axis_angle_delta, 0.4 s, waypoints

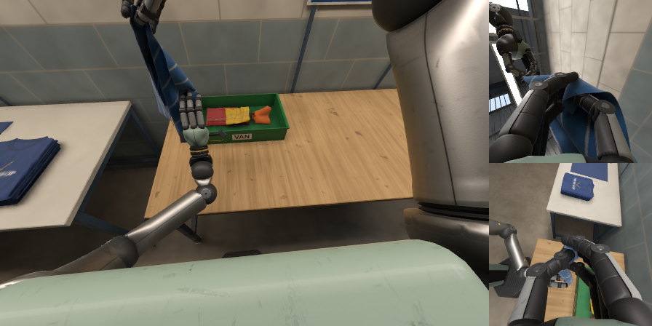R 573 167 553, 1 72 -69, 96 18 21, 0, tips 0 -1 143, 23 -5 144, 0 12 150, -23 -5 144. L 589 119 357, 66 3 75, 75 5 -66, 0, tips 0 3 143, 23 3 144, 0 -11 149, -23 1 144. Base. Head -5 55. Camera 127 -5 657, 57 -5 -82, -9 -100 0

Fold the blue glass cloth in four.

right position: 0.0 0.0 0.0; thumb: 0.0 0.8 -0.4; index: 0.0 0.0 0.0; middle: 0.0 -1.6 -0.7; ring: 0.0 0.0 0.0
left position: 0.0 0.2 0.0; rotation: -0.06 0.57 0.82 0.1; gripper: 1.8; thumb: 0.0 1.6 0.1; index: 0.0 -2.0 0.3; middle: 0.0 -0.7 -0.3; ring: 0.0 -1.9 0.2
base: 0.0 0.0 0.0
